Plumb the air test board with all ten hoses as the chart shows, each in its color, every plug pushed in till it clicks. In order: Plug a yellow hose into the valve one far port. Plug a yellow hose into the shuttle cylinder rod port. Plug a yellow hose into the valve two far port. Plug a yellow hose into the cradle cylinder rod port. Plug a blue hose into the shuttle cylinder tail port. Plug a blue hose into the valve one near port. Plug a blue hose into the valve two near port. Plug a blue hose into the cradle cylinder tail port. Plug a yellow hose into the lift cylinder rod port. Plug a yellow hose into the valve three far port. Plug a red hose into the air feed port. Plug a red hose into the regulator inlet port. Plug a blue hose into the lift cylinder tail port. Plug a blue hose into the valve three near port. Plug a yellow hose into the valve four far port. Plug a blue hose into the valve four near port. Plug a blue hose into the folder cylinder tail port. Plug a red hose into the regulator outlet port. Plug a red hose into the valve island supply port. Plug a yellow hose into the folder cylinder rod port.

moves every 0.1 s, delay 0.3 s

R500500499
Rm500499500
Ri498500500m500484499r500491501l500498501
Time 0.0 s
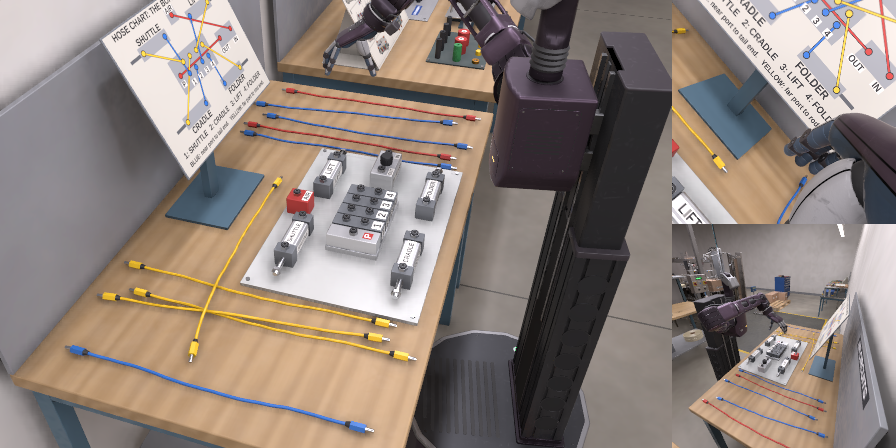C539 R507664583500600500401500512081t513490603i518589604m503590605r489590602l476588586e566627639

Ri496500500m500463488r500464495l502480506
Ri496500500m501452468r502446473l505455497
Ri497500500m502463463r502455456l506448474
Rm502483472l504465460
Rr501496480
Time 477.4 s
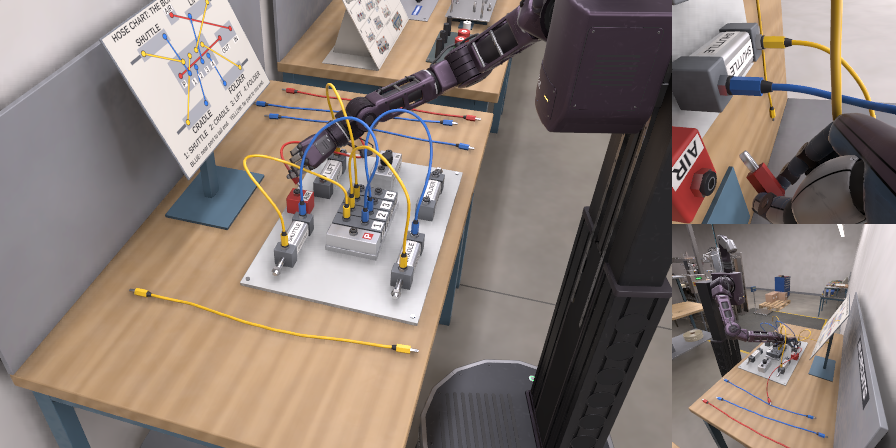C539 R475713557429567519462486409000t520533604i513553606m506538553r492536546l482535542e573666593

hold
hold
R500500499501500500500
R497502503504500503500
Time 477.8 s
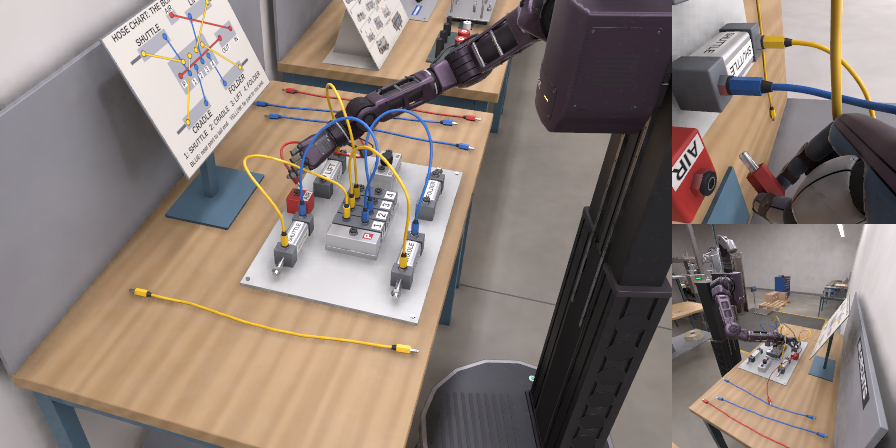C539 R475713557429567519462486409000t520533604i513553606m506538553r492536546l482535542e573666593

R495504508507501507500t494511496i501485495
R493505510509501510500i501486495
R493505510509500509500i502487496
R496503506506500506500t495510497
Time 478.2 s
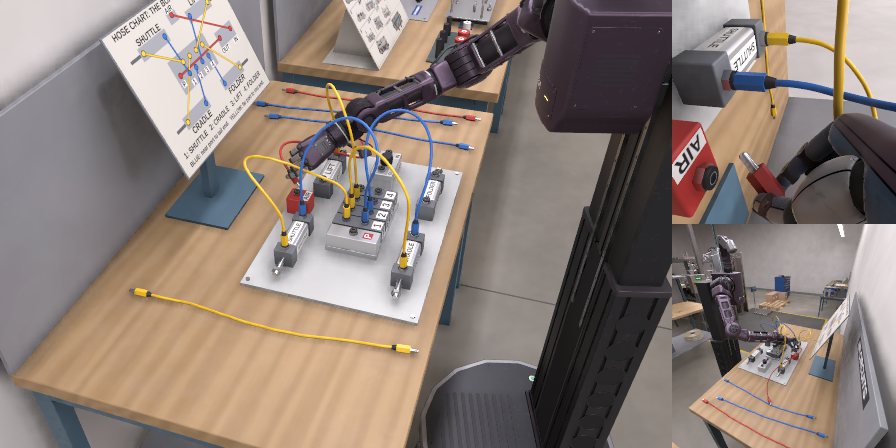C539 R474714559426563522462488408000t520533604i513553606m506538553r492536546l482535542e573667592

hold
Ri502487496
R501499499501500500500
hold
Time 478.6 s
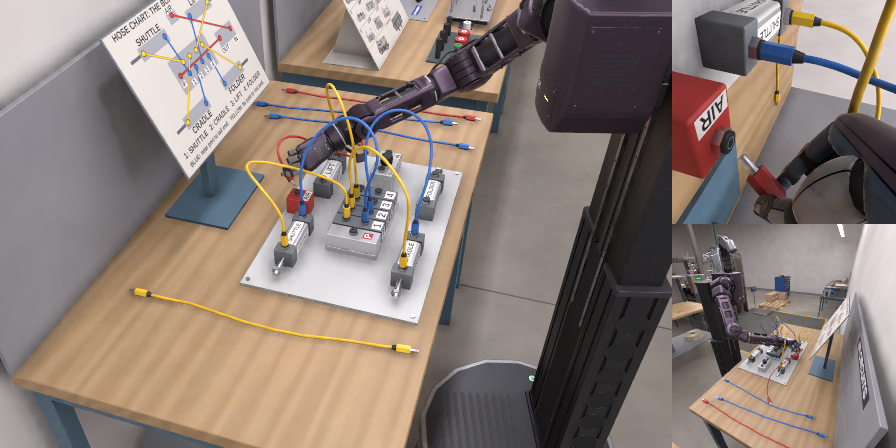C539 R472715562421554528463493407001t518532604i513553606m506538553r492536546l482535542e573668591

hold
hold
hold
hold
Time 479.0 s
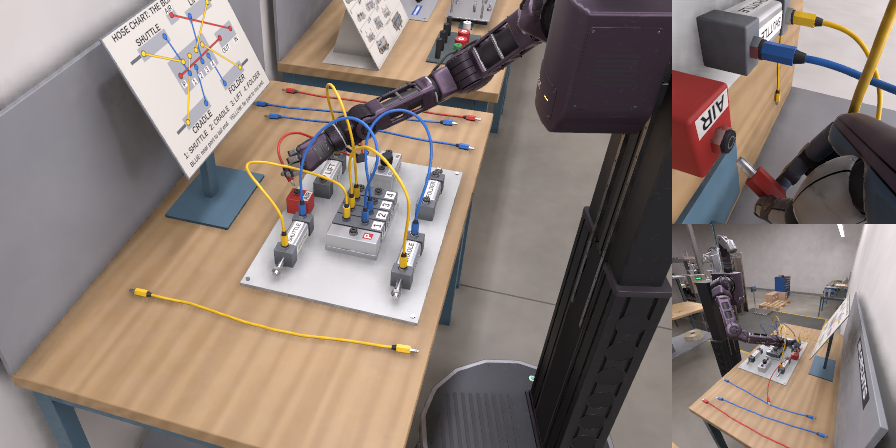C539 R472715562421554528463493407001t518532605i513553606m506538553r492536546l482535542e574668590

R502501495501500499500
R504502492503500499500
Rt496512496i502486496
R502500497
hold
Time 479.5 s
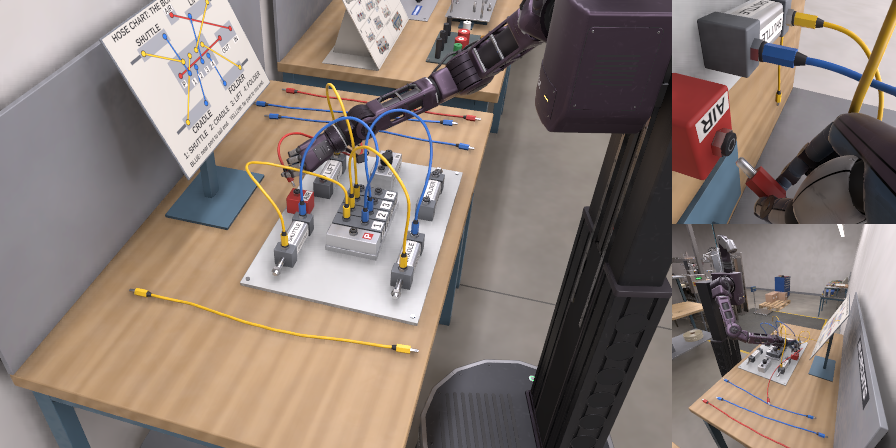C539 R473716561421555529463495407001t517532605i513553606m506538553r492536546l482535542e574670589

hold
hold
Ri502485495
hold
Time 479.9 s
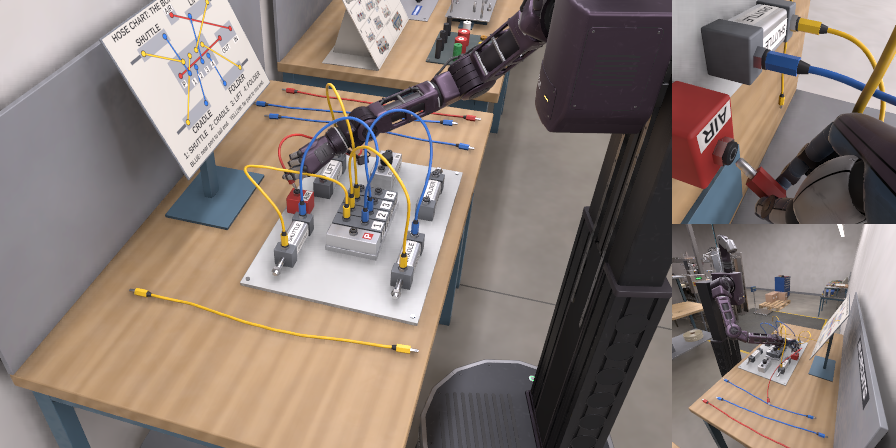C539 R473716560421554529463496407001t517533605i512554606m506538553r492536546l482535542e575670588

hold
R502502498
R503504497
R504505496
R504504497
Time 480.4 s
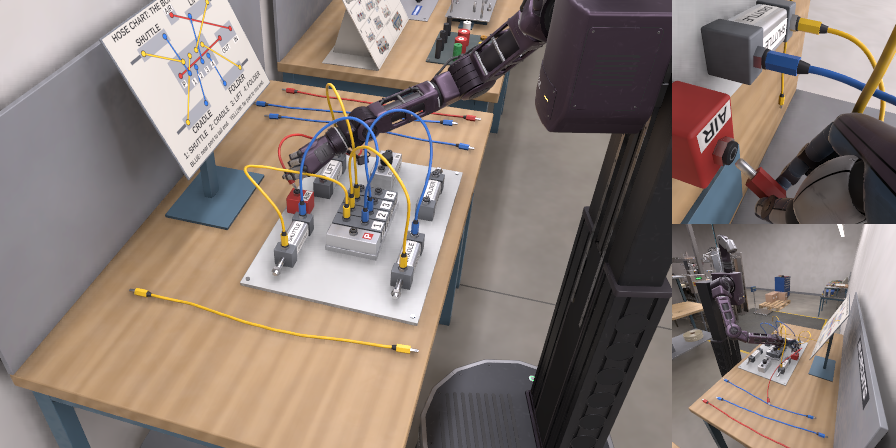C539 R473716560421554529463496407001t517532605i513554606m506538553r492536546l482535542e575670588

R503503497
hold
R504499496
R507497495
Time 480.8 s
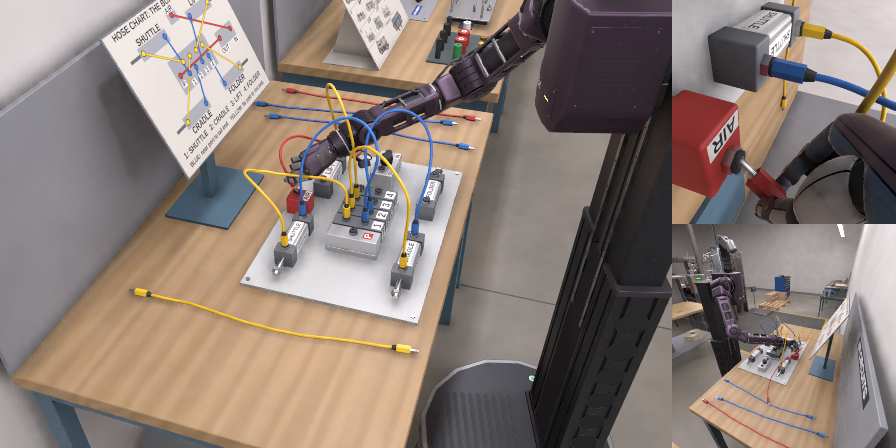C539 R474718559421554529463496407001t516532605i513553606m506538553r492536546l482535542e576671587

R510497493
R509499493t501515494i503483494
R506499495t501518493i503480493
R503500498t502521491i504478491
